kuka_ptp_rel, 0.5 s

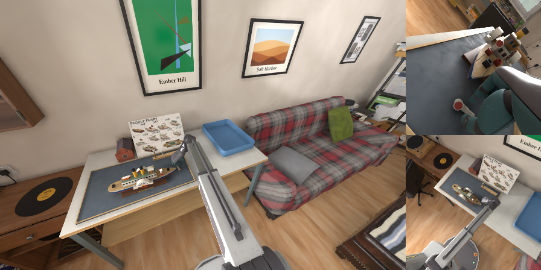R joints 1 84 245 37 -91 -111, 743 95 36, 9 3 -100, -28 96 0, 7, tips 15 29 122, 15 66 123, 6 36 87, -8 31 78, -18 32 70. Torso joints 635. Base. Camera 37 143 812, 77 -26 -58, -32 -95 0

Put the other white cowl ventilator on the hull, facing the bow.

PTP_REL {A1 0.00, A2 -0.60, A3 1.1, A4 0.00, A5 0.48, A6 -0.36}
GRIP(8.2)
